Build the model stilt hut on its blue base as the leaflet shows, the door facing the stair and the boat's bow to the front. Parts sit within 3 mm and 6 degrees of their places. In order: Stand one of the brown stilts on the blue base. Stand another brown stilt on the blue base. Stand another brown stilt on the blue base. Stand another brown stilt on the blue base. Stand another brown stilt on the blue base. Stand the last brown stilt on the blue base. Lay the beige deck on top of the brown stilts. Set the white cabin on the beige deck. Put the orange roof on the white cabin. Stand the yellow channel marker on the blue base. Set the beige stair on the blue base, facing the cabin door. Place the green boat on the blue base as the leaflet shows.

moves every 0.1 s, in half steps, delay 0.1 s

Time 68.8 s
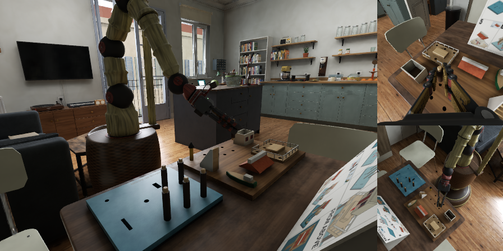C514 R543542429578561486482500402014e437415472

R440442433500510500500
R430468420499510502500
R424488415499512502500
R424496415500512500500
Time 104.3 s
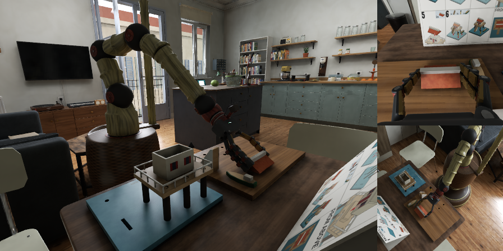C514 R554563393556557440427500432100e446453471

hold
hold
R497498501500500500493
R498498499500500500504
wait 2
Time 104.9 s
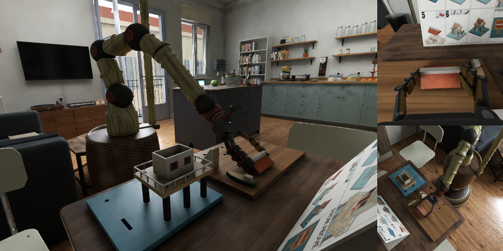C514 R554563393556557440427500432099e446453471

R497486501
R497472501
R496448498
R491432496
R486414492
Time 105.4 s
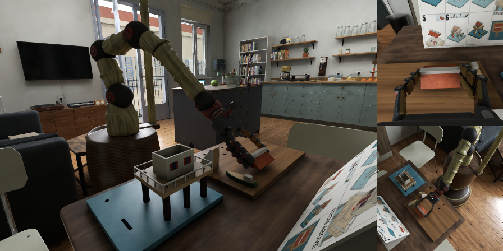C514 R554558394556557440427500432099e445450471

R481400489
R472394484
R460400476
R445414465
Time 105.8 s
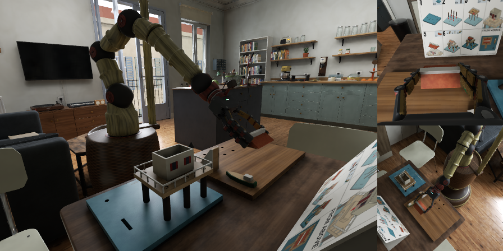C514 R550539391556557440427500432099e438437474

R431428457
R419450452
R412468447
R406486444
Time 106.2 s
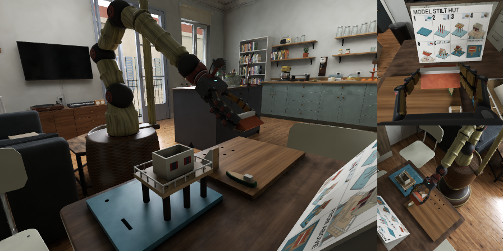C514 R538525383557557440427500431099e427429477

R406492444
R406498444
R406496444
R406498444501500503500
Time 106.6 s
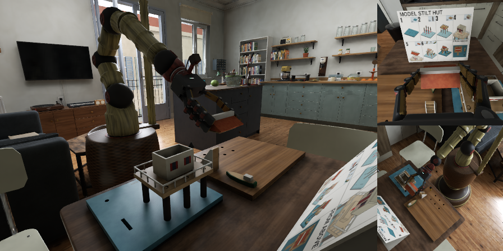C514 R519524372557557440427500431099e418435482

R406498444
R408498445
R413498449e497508497
R432500462e502498490
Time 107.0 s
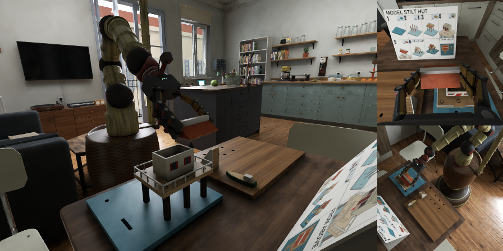C514 R500524361557558441428500431099e415442485

R453506473e504496486
R475516487e504504486
R491518496e505504489
R497514501e504502491
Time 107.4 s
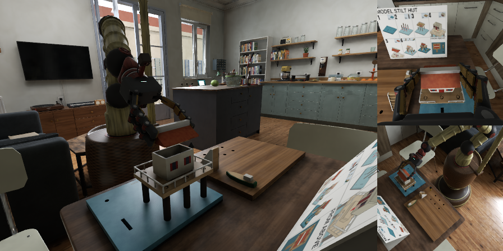C514 R490525354556558441428500431099e415442483

R499502502e502500494
Re502500496
hold
hold
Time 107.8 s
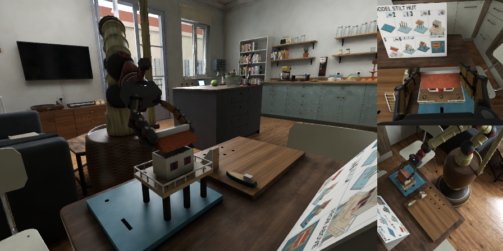C514 R490528354556558441427500431099e416442482

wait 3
R497500501499500497500
R498504499
R497508501
R497506501
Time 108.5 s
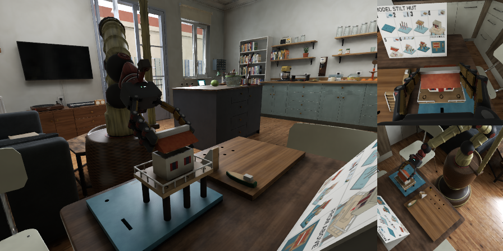C514 R490528354557557441427500431099e415443482

R497508501
R498506499
R499508502
R499506502
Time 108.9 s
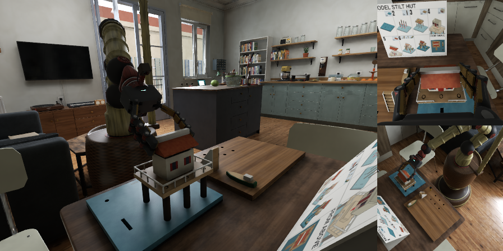C514 R490531354557557440427500431099e416445482

R497506501
R497506501
hold
hold
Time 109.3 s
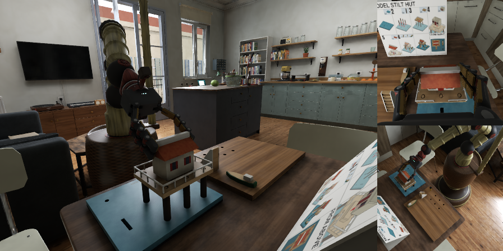C514 R490533354557557440427500431099e416447482

hold
R499500502501500498514
R499498502
hold
